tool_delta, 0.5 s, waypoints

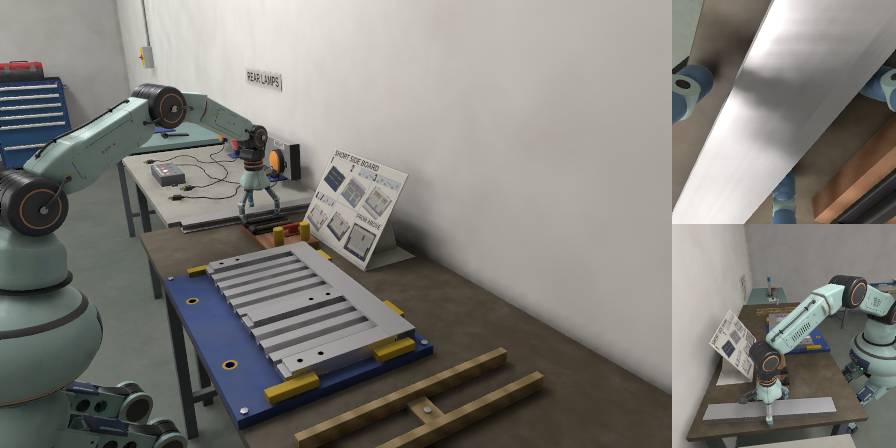R -262 555 1510, 0 100 0, 45 0 -89, 98, tips 0 -57 147, 49 29 147, -50 29 146. Base. Camera 1347, -1 37 93, 100 1 0

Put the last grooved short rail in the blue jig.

R500500499500500500471t500515500i486492500m514492500 B500500500
